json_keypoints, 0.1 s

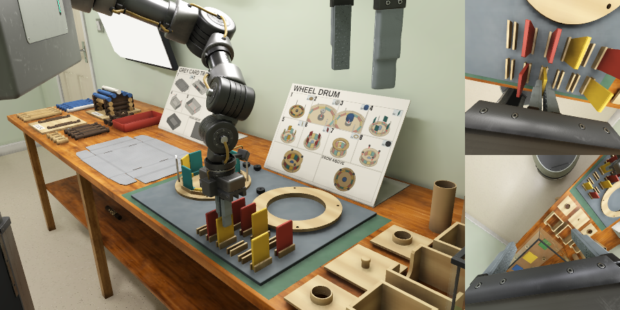R 540 -285 472, 0 0 -100, 0 100 0, 110. L 398 116 74, 0 0 -100, 55 -84 0, 5. Base. Camera 358 -732 552, 7 93 -35, 99 -10 -6
{"right": {"points": [539.7, -284.7, 591.5, 539.6, -349.6, 471.5, 539.7, -219.6, 471.5]}, "left": {"points": [398.1, 116.9, 193.8, 404.6, 106.0, 73.8, 391.0, 126.7, 73.8]}, "base": [0.0, 0.0, 0.000]}

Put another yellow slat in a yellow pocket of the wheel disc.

{"right": {"points": [539.7, -284.6, 591.5, 539.7, -349.5, 471.5, 539.7, -219.5, 471.5]}, "left": {"points": [398.2, 116.8, 199.6, 403.5, 108.0, 79.7, 392.5, 124.7, 79.6]}}
